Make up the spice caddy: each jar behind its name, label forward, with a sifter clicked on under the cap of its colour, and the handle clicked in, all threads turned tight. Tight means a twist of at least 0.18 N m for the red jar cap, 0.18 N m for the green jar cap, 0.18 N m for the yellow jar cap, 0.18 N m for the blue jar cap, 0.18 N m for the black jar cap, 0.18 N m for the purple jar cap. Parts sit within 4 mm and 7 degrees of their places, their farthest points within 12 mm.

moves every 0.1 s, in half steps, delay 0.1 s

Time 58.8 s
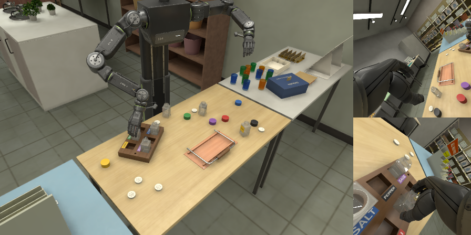C538 R445727504487599503477500403055t513506605i518573606m503573605r490573602l477575592e392652554 L600653598490587451516550585054t512494604i517428605m503427606r489427602l477425592e582611705

Re509572574
Re518574580
Re529576586
Re540578591
Re554578592
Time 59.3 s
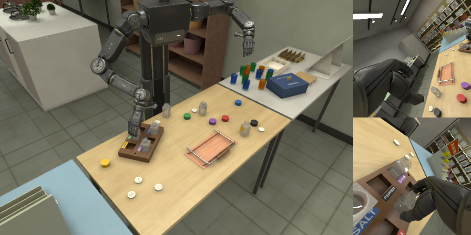C538 R445726504488599503477501403055t513506605i518573606m503573605r490573602l477575592e395666570 L600653598490587451516550585054t512494604i517428605m503427606r489427602l477425592e582611705

R496498501e562570587
R494486501e545546561
R496472503496498501500
R496446503494486501500
R497426505490472500500
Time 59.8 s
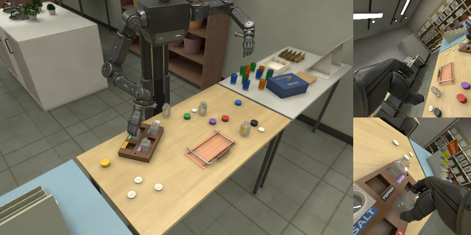C538 R444724504487599503477500403055t513506605i518573606m503573605r490573602l477575592e402675581 L600653598490587451516550585054t512494604i517428605m503427606r489427602l477425592e582611705

R493414509483452497500
R492414514477436496500
R493420517474426492500
R493428519474420488500
R495434517475418486500e385378504
